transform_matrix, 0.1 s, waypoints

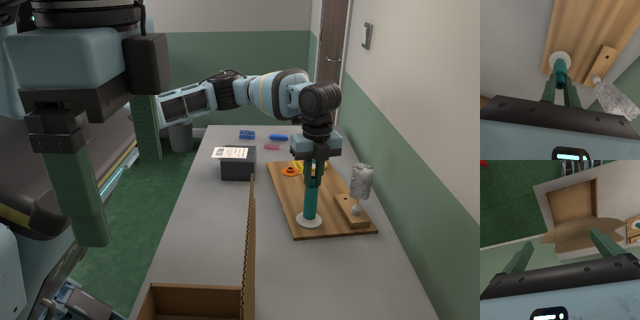R 352 -249 434, 0 0 -100, 0 100 0, 110. L 576 245 139, 0 0 -100, 97 26 0, 16. Base. Camera 470 -476 576, -9 88 -47, 100 9 -2
right matrix: -1.000 0.000 0.002 0.352 0.000 1.000 0.002 -0.249 -0.002 0.002 -1.000 0.434; gripper: 0.110
left matrix: -0.262 0.965 0.000 0.576 0.965 0.262 0.000 0.245 0.000 0.000 -1.000 0.139; gripper: 0.016
base: 0.000 0.000 0.000

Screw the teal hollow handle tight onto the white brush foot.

right matrix: -1.000 0.000 0.000 0.352 0.000 1.000 0.000 -0.249 0.000 0.000 -1.000 0.433
left matrix: 0.426 0.905 -0.001 0.576 0.905 -0.426 0.000 0.245 -0.001 -0.001 -1.000 0.135; gripper: 0.000
